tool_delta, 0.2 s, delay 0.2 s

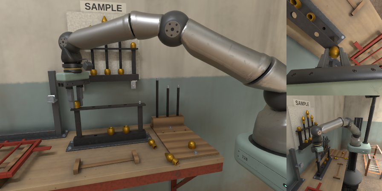R -259 150 605, 0 100 0, -47 0 -88, 26. Base. Camera 312, 0 19 98, 100 1 0

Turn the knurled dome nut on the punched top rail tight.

R500501500500500602474 B500500500
